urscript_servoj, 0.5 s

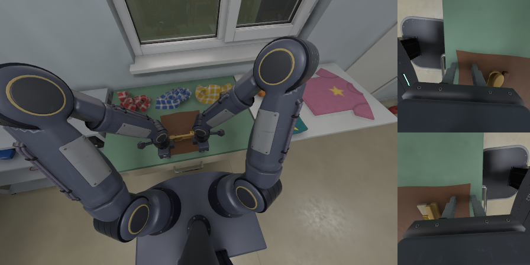R joints -22 36 4 129 -43 31 -24, 314 -77 776, 0 0 -100, -100 0 0, 35. L joints -20 34 1 131 -42 29 -30, 313 100 777, -1 0 -100, 100 0 -1, 36. Torso joints 435. Base. Head -10 60. Camera 38 -12 1432, 49 -9 -87, -18 -98 0
servoj([-0.3896, 0.6370, 0.0715, 2.2497, -0.7546, 0.5390, -0.4106]) # right
rq_move(173) # right
servoj([-0.3547, 0.5941, 0.0236, 2.2826, -0.7252, 0.5138, -0.5195]) # left
rq_move(172) # left
set_torso([0.435])
set_base([0.000, 0.000, 0.0000])
set_head([-0.1784, 1.0511])

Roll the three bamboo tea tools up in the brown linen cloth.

servoj([-0.3925, 0.6573, 0.0579, 2.2469, -0.7701, 0.5194, -0.3999]) # right
servoj([-0.3609, 0.6161, 0.0083, 2.2817, -0.7427, 0.4909, -0.5041]) # left
set_base([0.000, 0.000, -0.0005])
